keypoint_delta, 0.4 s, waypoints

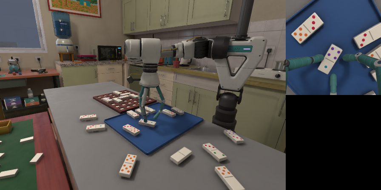R 30 290 588, 0 100 0, 39 0 92, 48, tips 0 -31 199, 26 15 200, -26 15 199. Base. Camera 330, 1 30 95, 100 -2 0

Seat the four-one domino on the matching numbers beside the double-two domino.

R499517498500500495502499504t500500500i500500500m500500499 B500500500
